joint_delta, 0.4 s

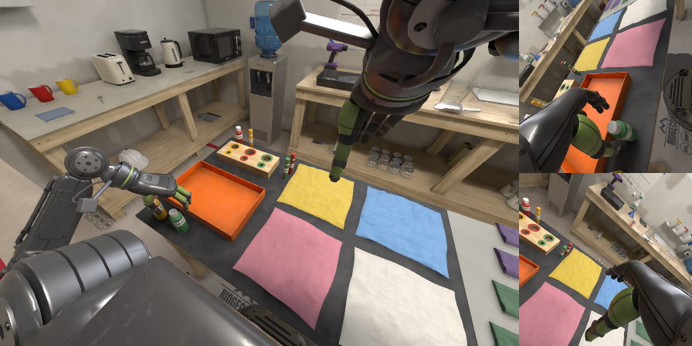R joints 127 13 -79 108 -87 100 -85, 359 33 381, 0 0 -100, 100 0 0, 96, tips 15 -12 123, 21 106 124, 4 106 125, -13 107 122, -28 104 102. L joints -38 41 66 129 97 -98 -43, 216 412 120, 0 0 -100, -70 71 0, 60, tips 15 -9 124, 24 -84 125, 7 -85 125, -10 -40 66, -21 -39 60. Torso joints 407. Base. Head 30 45. Camera 91 43 559, 62 35 -71, 49 -87 0

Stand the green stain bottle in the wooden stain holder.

L492461462492458523452501t500500500i500500500m500499500r500500500l501500500 B500500500
